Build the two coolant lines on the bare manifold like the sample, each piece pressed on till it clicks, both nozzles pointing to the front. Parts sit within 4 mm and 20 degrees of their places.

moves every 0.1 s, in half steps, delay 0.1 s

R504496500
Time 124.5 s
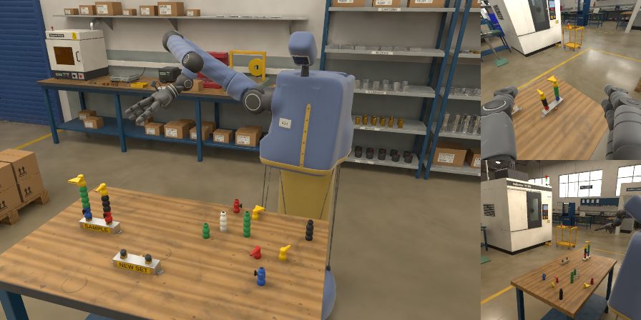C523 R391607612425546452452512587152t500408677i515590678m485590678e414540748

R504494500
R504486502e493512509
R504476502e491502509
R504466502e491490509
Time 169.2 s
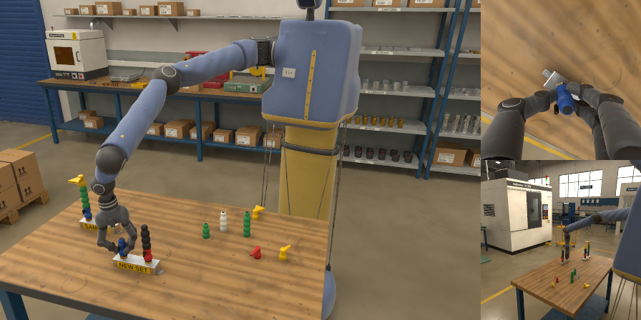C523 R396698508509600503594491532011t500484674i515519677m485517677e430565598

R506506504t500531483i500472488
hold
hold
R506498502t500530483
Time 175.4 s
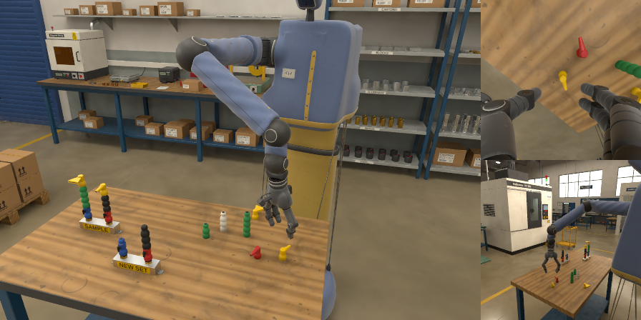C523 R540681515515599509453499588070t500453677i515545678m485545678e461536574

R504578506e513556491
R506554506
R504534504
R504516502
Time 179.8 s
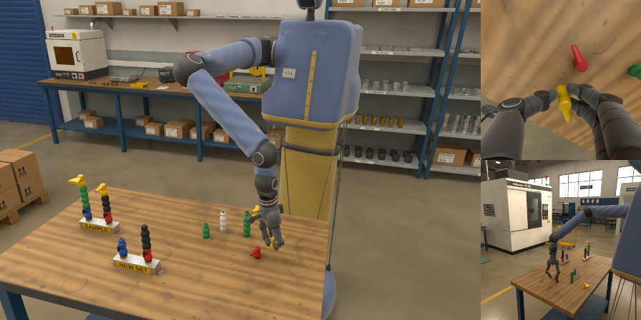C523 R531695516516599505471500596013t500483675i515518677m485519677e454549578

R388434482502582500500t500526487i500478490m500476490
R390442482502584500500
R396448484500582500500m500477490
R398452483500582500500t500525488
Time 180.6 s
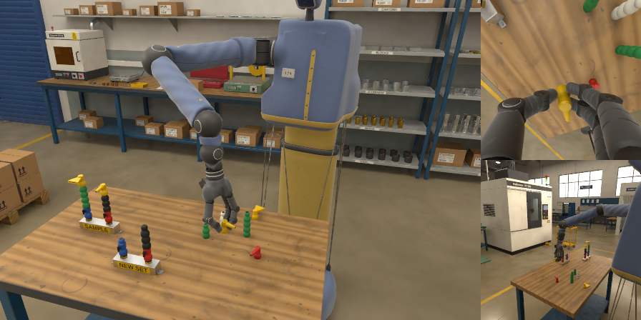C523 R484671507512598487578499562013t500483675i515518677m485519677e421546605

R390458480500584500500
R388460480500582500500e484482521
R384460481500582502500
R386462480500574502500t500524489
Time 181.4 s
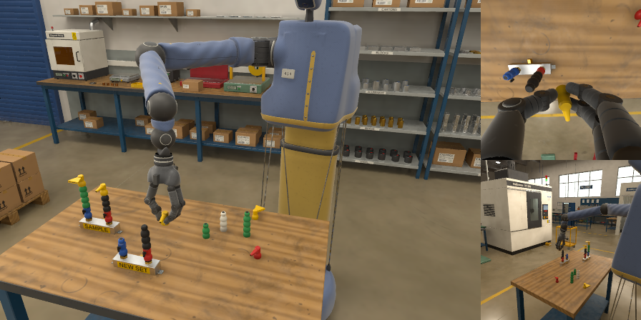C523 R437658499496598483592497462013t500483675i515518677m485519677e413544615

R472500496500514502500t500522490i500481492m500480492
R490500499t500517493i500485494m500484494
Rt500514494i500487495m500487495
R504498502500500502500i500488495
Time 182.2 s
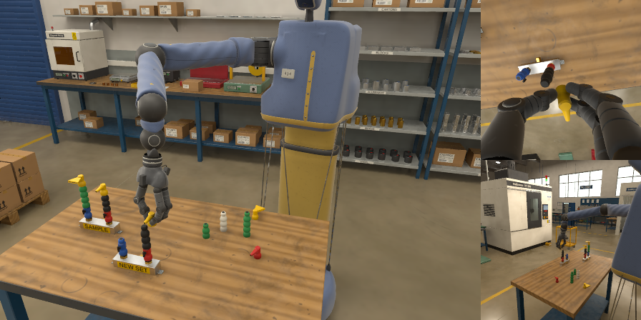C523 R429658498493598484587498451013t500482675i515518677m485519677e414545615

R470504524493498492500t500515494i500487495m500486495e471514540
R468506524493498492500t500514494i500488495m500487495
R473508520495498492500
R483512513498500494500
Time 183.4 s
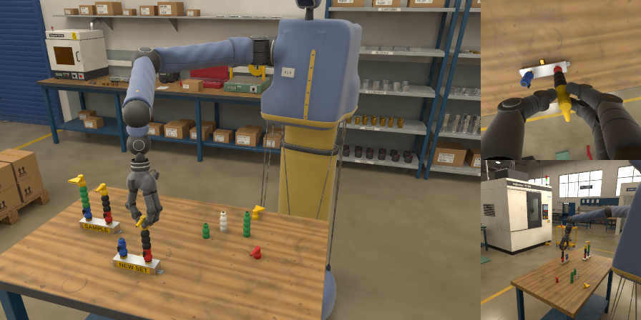C523 R420665504501598478587488452013t500482675i515518677m485519677e406551626

Rt500525488i500479491m500478491
Rt500527487i500478490m500477491
hold
R502518502t500526487
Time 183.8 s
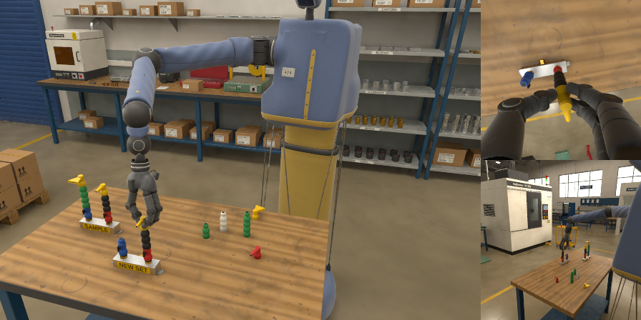C523 R420666503501598478587488452013t500483675i515518677m485519677e406551626

R504526502
R504532502t500527486i500478491m500478491
R504536502t500528485i500477490m500476490
R504536502t500529485i500476490m500475490
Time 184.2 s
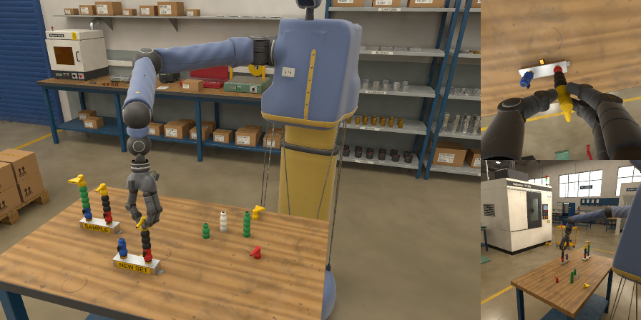C523 R420666503501597478587488452012t500484674i515518677m485519677e406552626

Rt500531483i500474488m500474489
R504520502t500532482i500473487m500472488
R504506502t500533481i500472487
R504504502
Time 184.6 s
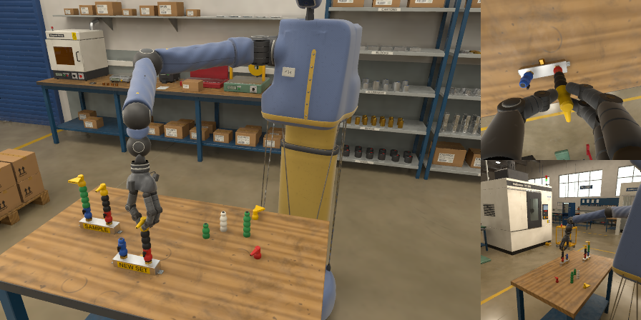C523 R420667504501597477587488452012t500484674i515518677m485519676e406552626

hold
hold
R506500502e505494490
R506496502e505492490
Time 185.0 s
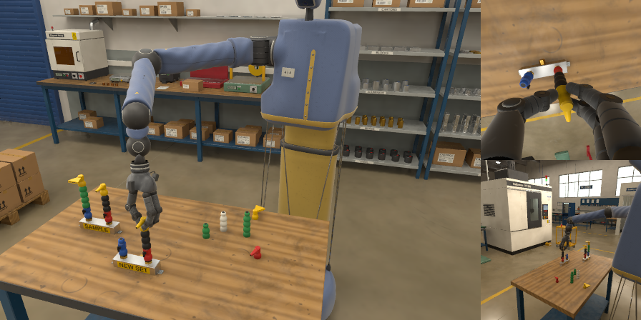C523 R420667504501598478587488452012t500484674i515518677m485519676e406552626

R504494502e503500492
Rt500532482i500473487
Rt500530484i500475488m500474489
hold
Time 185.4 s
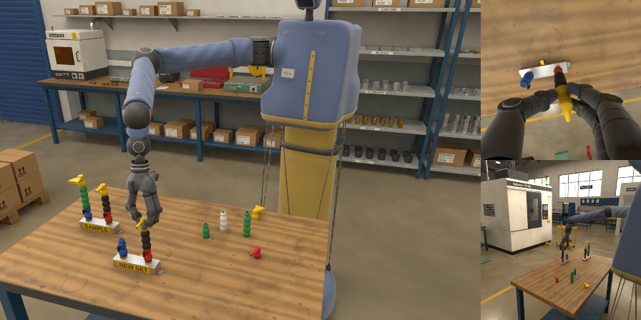C523 R420667504501598478587488452012t500484674i515518677m485519677e406551626

Rt500529484
Rt500524488i500479491m500479492
Rt500517493i500486494m500485495
R504498502t500506498i500495499m500495499
Rt500499500i500501500m500501500
Rt500498500i500502500m500502500
Rt500498500i500504500m500503500
Rt500497500i500504500m500504500
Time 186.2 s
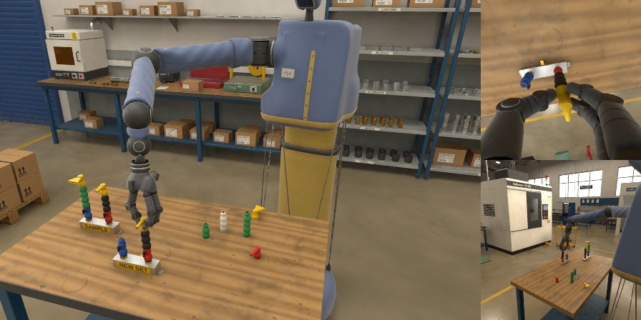C523 R420666504501598478587488452017t500481675i515520678m485521677e406550626

Rt500488500i500512500m500511500
Rt500486501i500511500m500512500
Rt500490501i500507500m500507500
Rt500496501m500501500
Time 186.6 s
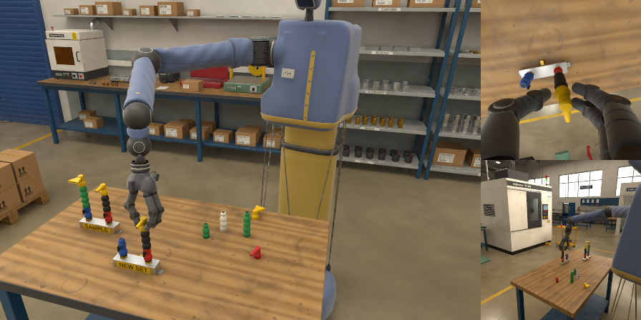C523 R420667504501598478587489452040t500469676i515530678m485532677e406551626

Rm500499501
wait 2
R513486509t500491500i500510500m500509500
R525476518500502500500t500486500i500514500m500514500
R551472538504510500500m500512500
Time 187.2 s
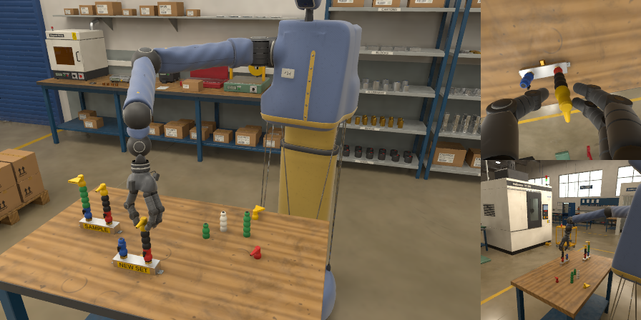C523 R421666504501598478587489452045t500465676i515533678m485533678e406550626

R576480556512520495500
R595490567519538489500e505508492
R602500571525552484500e513498481
R602508571526562478500e510488479
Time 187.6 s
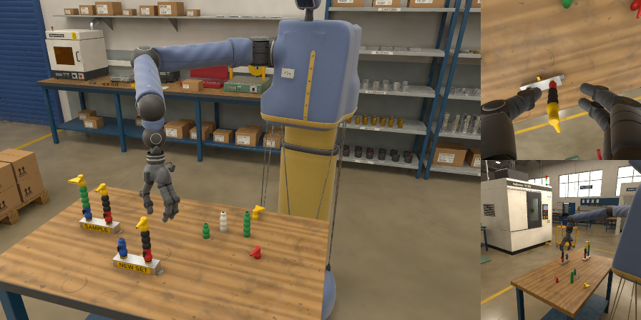C523 R434662514502599484579489439069t500453676i515545678m485545678e405549628

R593510567524564476500e505486492
R589510568522566470500e495510510
R585512566520566468500e480540534
R581514564515564465500e472560554
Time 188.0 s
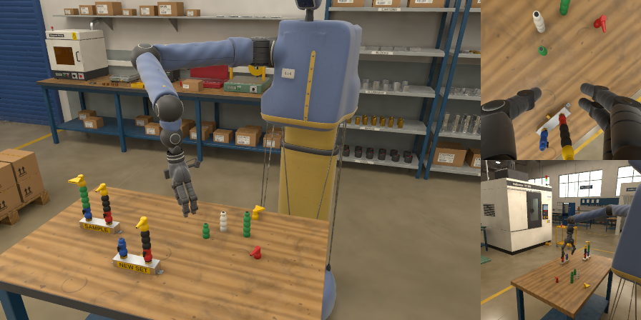C523 R454664529514599497542492409069t500453676i515545678m485545678e405548628

R583522564511564463500e465576575
R581514560505564464500e461572597
R583522564501562464500e462578609
R585522564497562464500
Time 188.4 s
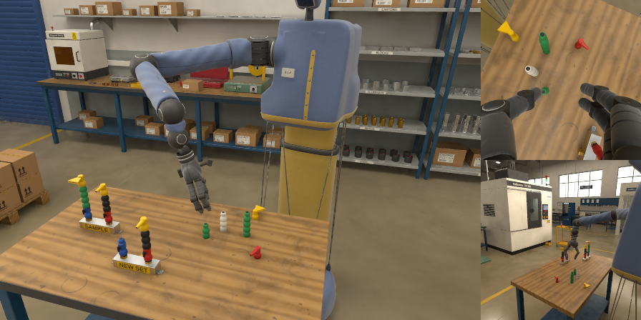C523 R471668541536593494496495400069t500453676i515545678m485545678e398560643

R585524564493560464500
R585528564492556469500
R583528560490550473500
R576528547488540477500e495556593
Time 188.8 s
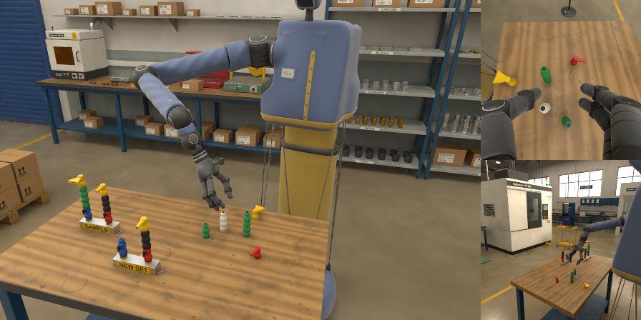C523 R489672554549583473454498411069t500453676i515545678m485545678e393576667

R561526536489530483500e501546570
R544524521493522488500e506544548
R529520512495514492500e507540536
R514512503e504524522
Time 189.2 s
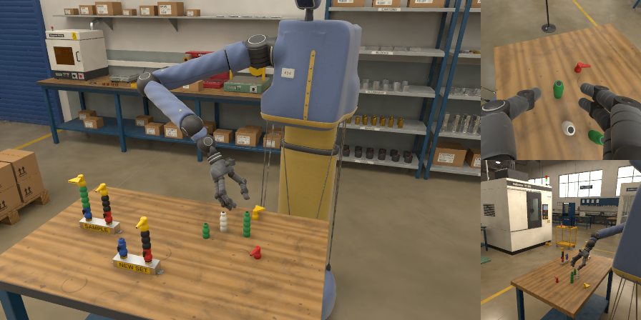C523 R501678561550575456434500425069t500453676i515545678m485545678e393586681

hold
hold
hold
hold
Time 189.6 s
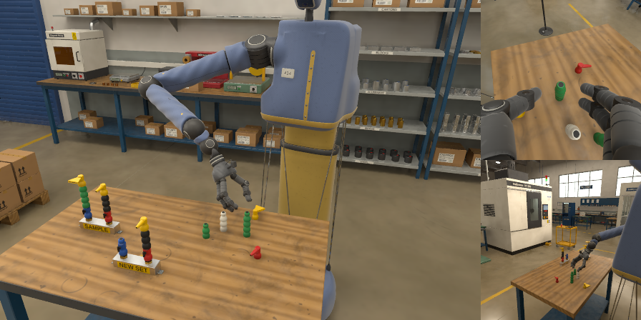C523 R503679561550573454432500426069t500453676i515545678m485545678e394589683

hold
R504498502
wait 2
R504498500
hold
R504500500t500504500i500496500m500496499
R510512495t500512500i500488500m500488499
R517528491t500512500m500488500
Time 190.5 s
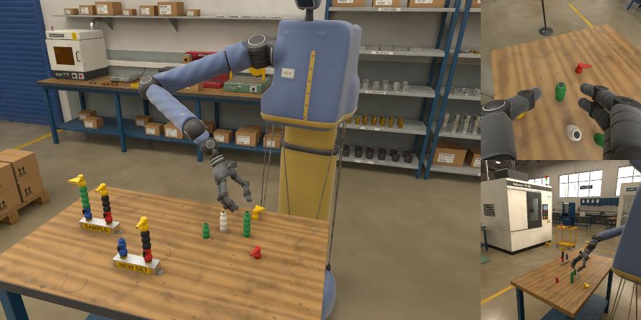C523 R503680561550573454432500426066t500455676i515543678m485543678e394589682

R523540486t500512500i500488500m500489500
R523544484t500512500i500488500m500489500
R521542486t500512500i500489500m500489500
R517534489t500512500i500489500m500489500
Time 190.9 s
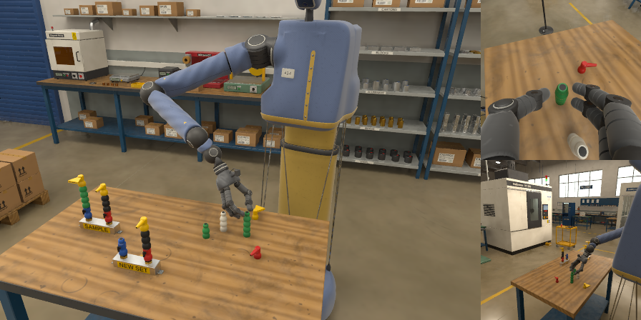C523 R507688558550573454433500426035t500471676i515528678m485529678e396595678

R514524493t500506500i500490500m500489500
R510516493t500510497i500492498m500493498
Rt500523489i500483493m500484493
Rt500537479i500472487m500474488
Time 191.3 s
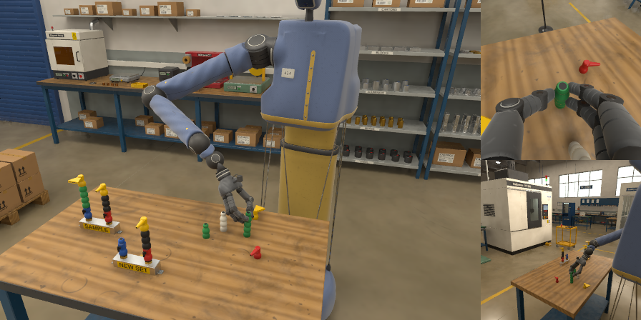C523 R509693556550573454432500426018t500479676i515520678m485520677e398599676

R504504502t500539477i500469485m500471486
Re498496500
Ri500468485
hold
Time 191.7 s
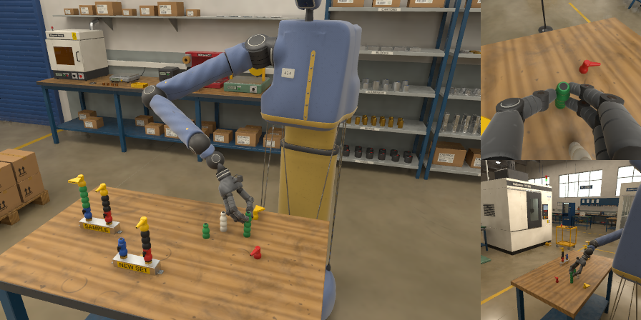C523 R509693556550573454432500426016t500481675i515520677m485519677e398599675

hold
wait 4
R502482500
R496458502
R482422503500502500500t500533481i500466483m500475488
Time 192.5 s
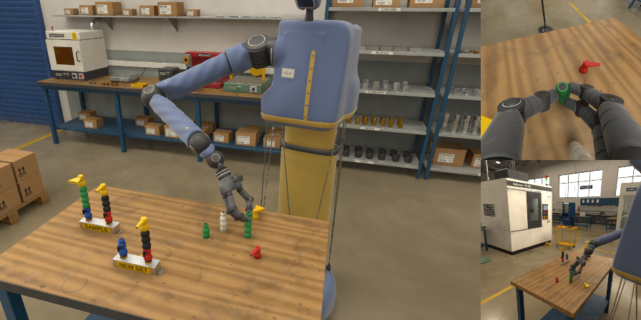C523 R509691556550573454432500426010t500485673i515520678m485515676e398599675

R465400509500504500500t500531483i500467484m500477490e472436532
R437392513500504500500t500526487i500471487m500481492e468422551
R411400513500506500500t500527486i500470486m500480491e469424568
R392418506500506498500t500531483i500467484m500477490e476434576
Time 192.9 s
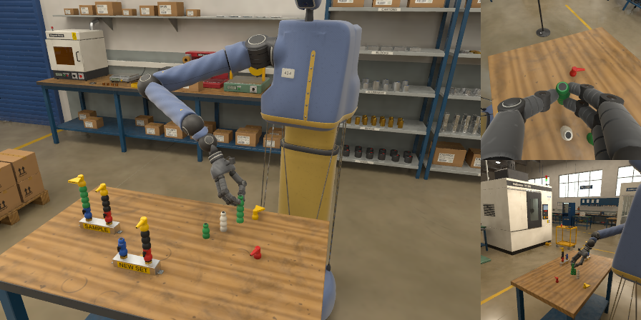C523 R499672558548573452430500428010t500485674i515520678m485515676e393587681

R382434499500506498500t500533481i500465483m500476489e481442574
R375448485500508498500i500465482m500475488e487452563
R372462477500510500500e491462547
R373472467498510500500t500531482i500466483m500477489e494472533
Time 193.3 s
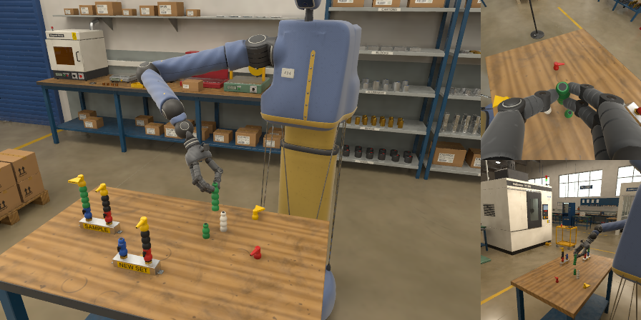C523 R473659557547573449426500432010t500485674i515520678m485515676e389575695

R375478459498508500500t500527487i500470486m500481492
R376484449500510500500t500522490i500473488m500484494
R377488439500510500500
R384494428498510500500t500525488i500472487m500483493e501500462
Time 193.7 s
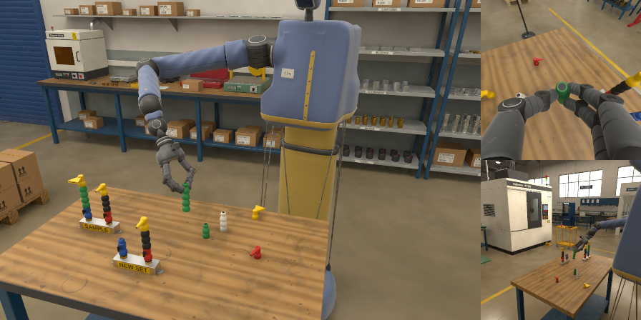C523 R446656547544572446422501437010t500484674i515520678m485515676e388570699

R390498420498510500500t500529485i500470486m500481491e502500448
R399502415500510502500t500531483i500468484m500479490e505506433
R407506409500510502500e508512425
R417506408498508502500e510508415
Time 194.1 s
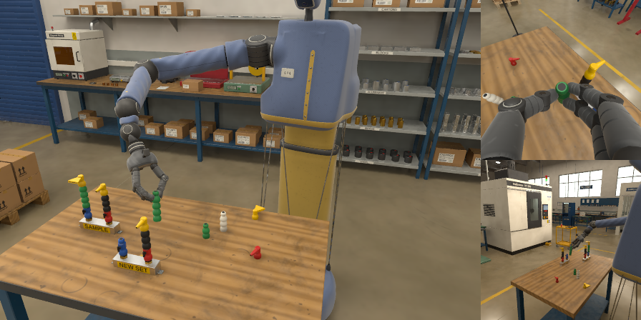C523 R422656530541572443418501442010t500484675i515519678m485514676e389571688

R427508411498508502500t500530484
R444510424
R459510441498506502500
R473510460t500529485i500469485m500480491
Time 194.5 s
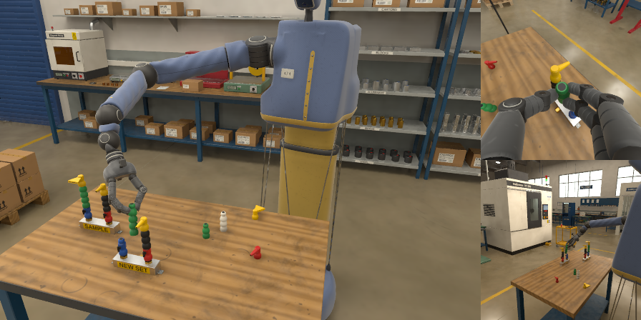C523 R407659513539571441416501445010t500484675i515519678m485514676e391572672

R484508477
R495504490500502502500t500527487i500470486m500482492
Rt500522490i500474488m500486494
Rt500519492i500477490m500489496
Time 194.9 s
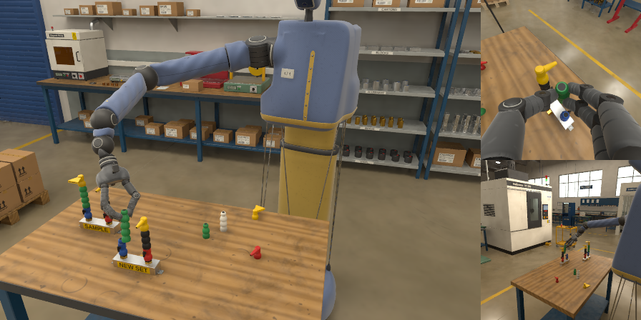C523 R403661508538571441415500447010t500484675i515519678m485514676e393574666

Rt500519492
R500496502502502500500t500518492m500490496
R485496511510510497500
R469496518518516495500t500517493i500479491m500491497e501484482
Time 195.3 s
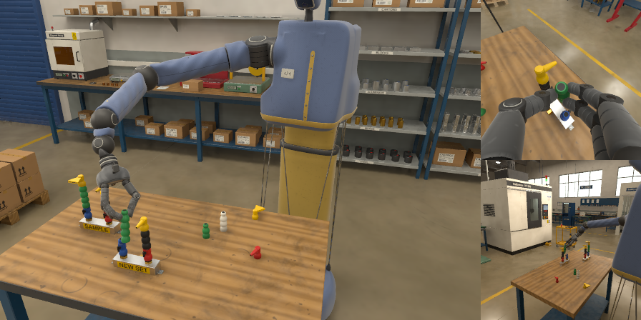C523 R403661508537572441415501448011t500483675i515519678m485514676e393574665

R467498520520516495500m500492497
R477500516516514497500t500518492m500491496
R489508509510508499500t500517493m500492497
R498512504t500515493i500480491m500493497
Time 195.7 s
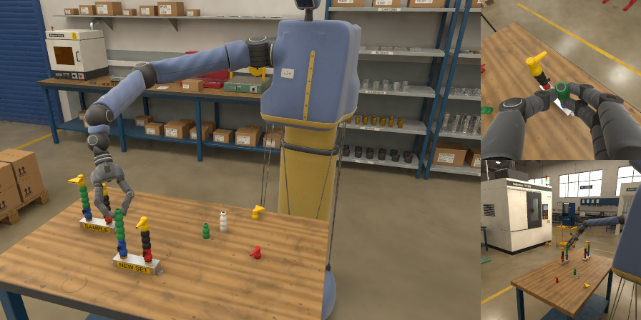C523 R396662512533577446410510458011t500483676i515519678m485514676e393571664

R502516502t500515494i500480492
R502518502
R502516502
R504514502t500516493i500480491
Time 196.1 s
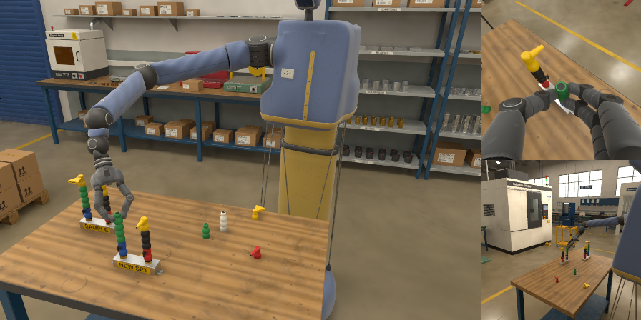C523 R396666512533578447410511458011t500483676i515519677m485514676e393572663

R504508500t500519491i500478490m500491496
Rt500521490i500476489m500489495
Rt500523489i500475488m500488495
Ri500474488m500487495
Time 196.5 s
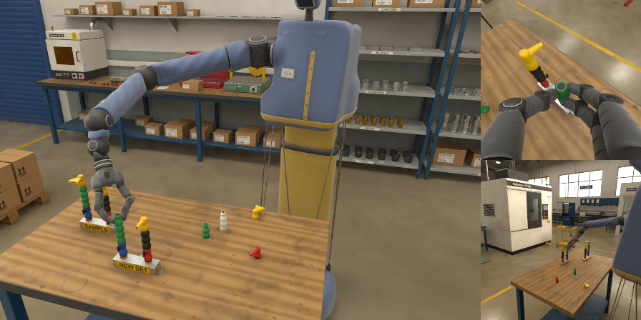C523 R396667512533578447410510459010t500484675i515519677m485514676e393573662

Rt500524489
R506510500
R506516500
R506524500
R506530500t500524487i500478491m500485493
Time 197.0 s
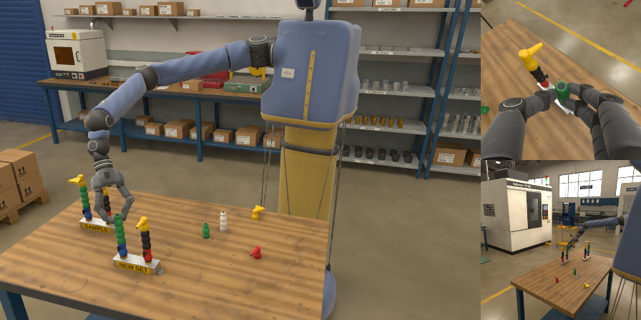C523 R396667512533578446410510458010t500484675i515519677m485514676e394574662

R506532500
hold
R504518502t500530484i500474489m500482492
R504506504t500535480i500470486m500478489
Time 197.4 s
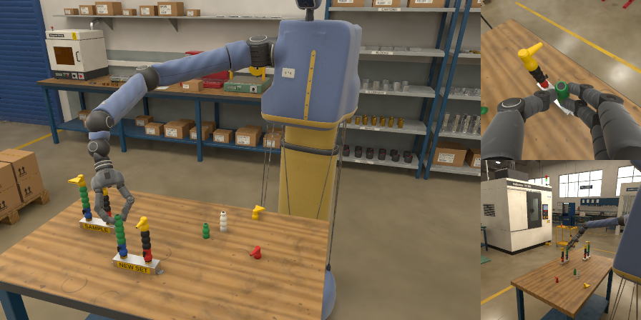C523 R396667512533577446410510458010t500483674i515519677m485513675e394574662

R504504502t500536478i500468485m500476488
Rt500536478
hold
hold
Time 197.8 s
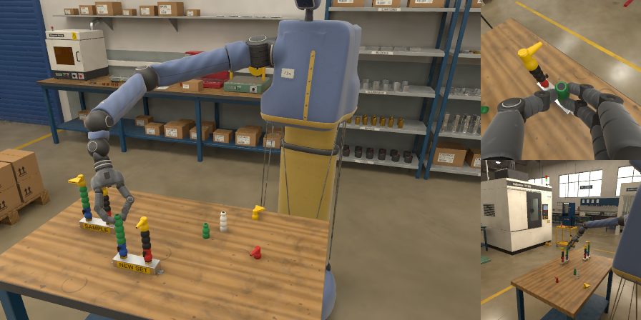C523 R396667512533578446410510459009t500484674i515519677m485513675e394574662

R506498502
R506492502e502496494
Re502494494
hold
Rt500535479
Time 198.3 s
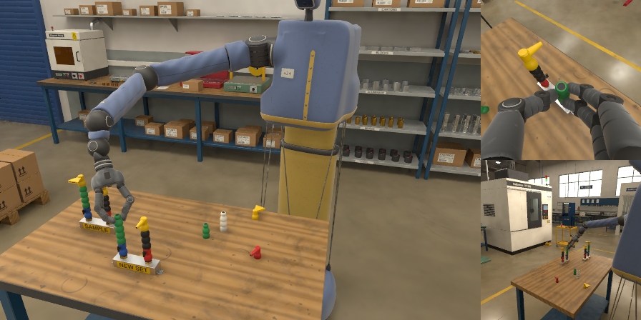C523 R396667512533578447409510459009t500484674i515519677m485513676e393573663

hold
Rt500534480i500469485
hold
Rt500526487i500476490m500482491
R504494500t500509496i500492497m500494497
R504496500t500499500i500501500m500501500
Rt500498500i500502500m500502500
R504498500t500497500i500502500m500503500
